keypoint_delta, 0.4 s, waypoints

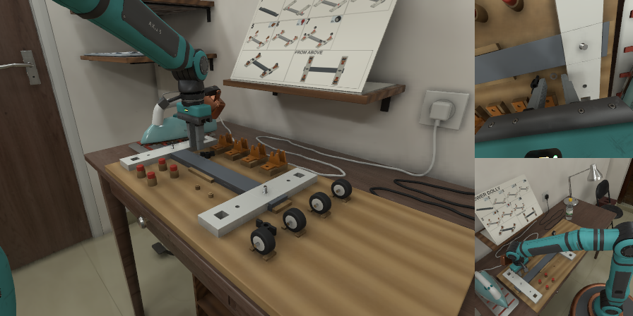R -128 272 778, 1 100 -1, -67 1 74, 30. Camera 1084, -1 38 93, 100 2 0

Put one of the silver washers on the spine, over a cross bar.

R501523499501499501501500501
